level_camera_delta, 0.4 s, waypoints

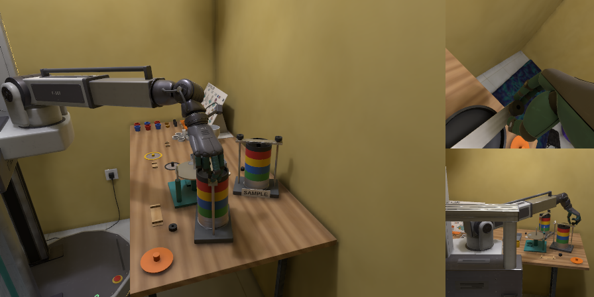R -28 358 639, 0 100 1, 47 1 -88, 31, tips 15 24 121, 23 71 123, 6 71 123, -9 31 78, -18 32 70. Base. Camera 1376, 0 40 91, 100 0 0

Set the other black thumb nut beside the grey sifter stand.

R501499500498602501491t500504500i500496500m500494500r500500500l500500501 B500500500
